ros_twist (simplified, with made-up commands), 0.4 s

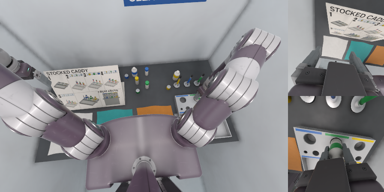R 306 -413 84, -1 0 -100, 34 -94 0, 41. L 337 463 342, 0 0 -100, 0 -100 0, 94. Base. Head -6 66. Camera 1 -6 852, 40 -4 -91, -10 -100 0

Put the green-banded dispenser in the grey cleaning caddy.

right_twist: {linear: {x: -0.001, y: 0.000, z: -0.023}, angular: {x: 0.00, y: 0.00, z: 0.00}}
right_gripper: {position: 0.028}
left_twist: {linear: {x: 0.000, y: 0.000, z: 0.000}, angular: {x: 0.00, y: 0.00, z: 0.00}}
left_gripper: {position: 0.094}
cmd_vel: {linear: {x: 0.000, y: 0.000}, angular: {z: 0.000}}
head: {pan: 0.00, tilt: 0.00}
